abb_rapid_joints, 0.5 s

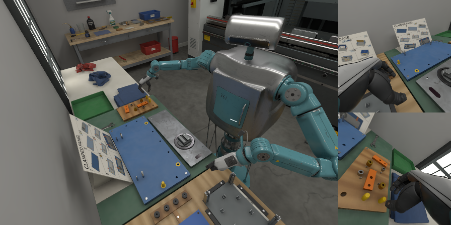R joints -38 50 55 97 59 -60 6, 277 -670 76, -1 1 -100, 86 -52 -1, 28, tips 16 26 124, 24 68 125, 7 69 125. L joints 27 55 -31 130 55 -61 53, 408 151 136, -10 -49 -86, -98 19 1, 36, tips 15 -12 124, 15 -82 125, 6 -44 74. Torso joints 364. Base. Camera 803 399 828, -43 -63 -65, -79 61 -7
T_ROB_R: MoveAbsJ [-38.2,49.7,54.7,96.8,58.9,-60.2,5.9], vmax, fine, tool0;
T_ROB_R: g_MoveTo 27.7;
T_ROB_R: Set_thumb [15.5,25.6,124.3];
T_ROB_R: Set_index [24.1,67.8,124.9];
T_ROB_R: Set_middle [6.7,68.9,125.4];
T_ROB_L: MoveAbsJ [26.8,54.8,-31.4,130.5,55.4,-61.2,52.5], vmax, fine, tool0;
T_ROB_L: g_MoveTo 36.3;
T_ROB_L: Set_thumb [14.7,-11.7,124.1];
T_ROB_L: Set_index [15.1,-82.4,125.0];
T_ROB_L: Set_middle [6.1,-43.7,74.3];
Set_torso [364.4];
Set_base [0.0,0.0,0.0];

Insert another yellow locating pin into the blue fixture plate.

T_ROB_R: MoveAbsJ [-37.3,48.9,52.3,95.6,57.9,-58.1,5.4], vmax, fine, tool0;
T_ROB_R: g_MoveTo 27.9;
T_ROB_R: Set_thumb [15.6,25.4,124.4];
T_ROB_R: Set_index [24.1,68.6,124.9];
T_ROB_R: Set_middle [6.7,68.3,124.8];
T_ROB_L: g_MoveTo 36.4;
T_ROB_L: Set_thumb [14.8,-11.5,124.1];
T_ROB_L: Set_index [15.2,-82.7,125.0];
T_ROB_L: Set_middle [6.1,-43.7,74.7];
Set_base [-0.1,-0.1,0.0];
